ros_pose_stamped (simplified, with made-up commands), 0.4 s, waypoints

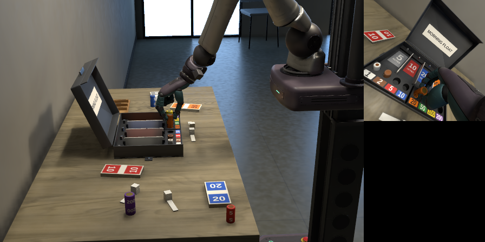R 497 -19 77, 2 1 -100, 100 -1 2, 14, tips 15 32 124, 24 61 125, 6 62 125, -10 43 56, -22 42 51. Base. Camera 529 1523 671, -4 -93 -37, -100 5 -1
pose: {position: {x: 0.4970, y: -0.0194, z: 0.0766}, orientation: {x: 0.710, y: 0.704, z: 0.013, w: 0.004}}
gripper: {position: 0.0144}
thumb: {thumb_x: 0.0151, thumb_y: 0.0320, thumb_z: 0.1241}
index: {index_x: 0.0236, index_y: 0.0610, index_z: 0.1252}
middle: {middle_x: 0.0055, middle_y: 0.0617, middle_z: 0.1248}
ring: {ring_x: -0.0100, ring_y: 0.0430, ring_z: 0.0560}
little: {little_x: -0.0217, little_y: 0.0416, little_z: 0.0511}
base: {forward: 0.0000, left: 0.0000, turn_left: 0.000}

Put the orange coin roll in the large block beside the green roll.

pose: {position: {x: 0.4970, y: -0.0194, z: 0.0686}, orientation: {x: 0.707, y: 0.707, z: 0.006, w: 0.006}}
gripper: {position: 0.0007}
thumb: {thumb_x: 0.0163, thumb_y: 0.0451, thumb_z: 0.1201}
index: {index_x: 0.0231, index_y: 0.0548, index_z: 0.1231}
middle: {middle_x: 0.0058, middle_y: 0.0557, middle_z: 0.1225}
ring: {ring_x: -0.0101, ring_y: 0.0427, ring_z: 0.0559}
little: {little_x: -0.0210, little_y: 0.0404, little_z: 0.0524}
base: {forward: -0.0004, left: 0.0005, turn_left: 0.000}
